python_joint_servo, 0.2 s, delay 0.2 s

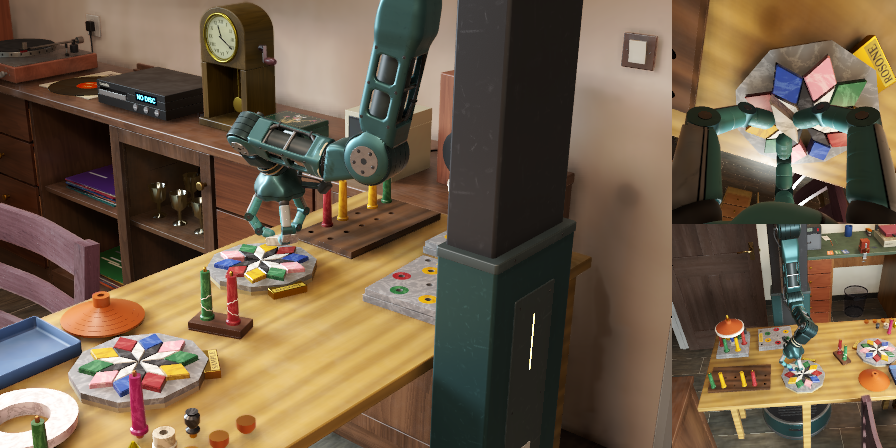R joints -11 4 93 -40 -104 -83, 395 -10 898, 1 0 -100, 6 100 0, 23, tips 0 -20 136, 17 10 136, -17 10 136. Torso joints 834. Base. Camera -837 1210 1615, 62 -69 -37, -75 -67 0
arm.servo_j([-0.190, 0.072, 1.621, -0.703, -1.820, -1.456])
arm.gripper.move(0.023)
arm.move_thumb(0.000, -0.020, 0.136)
arm.move_index(0.017, 0.010, 0.136)
arm.move_middle(-0.017, 0.010, 0.136)
torso.move(0.834)
base.move(0.000, 0.000, 0.000)

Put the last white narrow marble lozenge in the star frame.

arm.servo_j([-0.294, 0.265, 1.331, -0.629, -1.922, -1.161])
arm.gripper.move(0.008)
arm.move_thumb(0.000, -0.018, 0.135)
arm.move_index(0.013, 0.007, 0.134)
arm.move_middle(-0.014, 0.008, 0.134)
